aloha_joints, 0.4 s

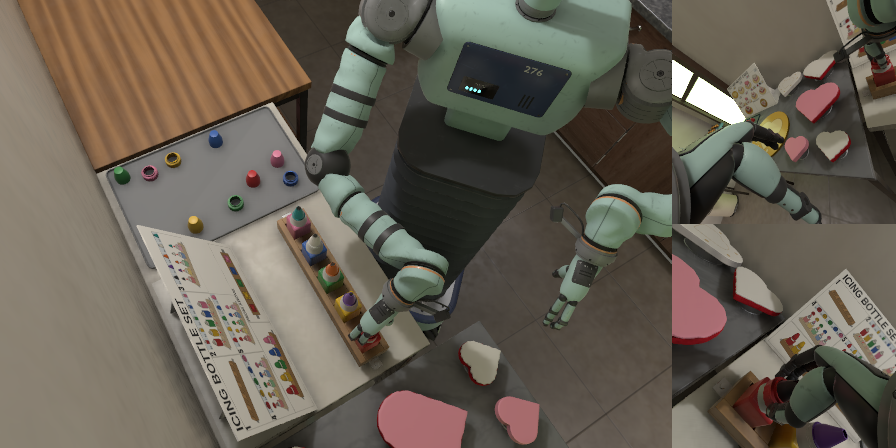R joints 45 16 -49 85 50 -126 136, 506 -85 107, 0 0 -100, 78 -63 0, 29, tips 8 19 104, 19 59 105, 4 62 105. L joints 71 78 -80 143 68 -87 117, 374 211 244, 0 0 -100, -100 0 0, 81, tips 13 10 103, 18 -89 104, 3 -90 105. Torso joints 343. Base. Camera 799 -135 1137, -44 -8 -90, -31 95 7
[1.248, 1.370, -1.394, 2.499, 1.180, -1.526, 2.044, 1.00, 0.013, 0.010, 0.103, 0.018, -0.089, 0.104, 0.003, -0.090, 0.105, 0.791, 0.279, -0.861, 1.483, 0.880, -2.205, 2.370, 0.36, 0.008, 0.019, 0.104, 0.019, 0.059, 0.105, 0.004, 0.062, 0.105, 0.343, 0.000, 0.000, 0.000]

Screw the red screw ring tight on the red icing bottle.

[1.248, 1.369, -1.394, 2.497, 1.181, -1.526, 2.043, 1.00, 0.013, 0.010, 0.103, 0.018, -0.089, 0.104, 0.003, -0.090, 0.105, 0.789, 0.276, -0.862, 1.476, 0.880, -2.206, 2.374, 0.39, 0.009, 0.017, 0.104, 0.020, 0.060, 0.105, 0.004, 0.064, 0.105, 0.343, 0.000, 0.000, 0.000]
